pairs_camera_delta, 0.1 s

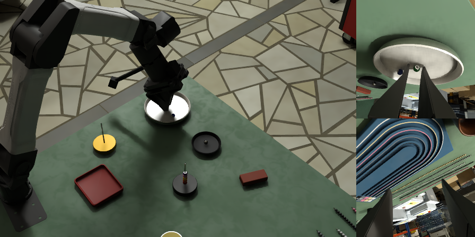R 182 348 730, 48 31 82, -32 -81 49, 75. L -33 -35 1251, 48 71 51, 31 -68 66, 19. Camera 898, 0 -69 -72

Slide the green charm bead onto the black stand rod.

R: position x=+0 y=+0 z=+0 rotation rx=+0.0 ry=-0.1 rz=-0.1 | L: grip=-15
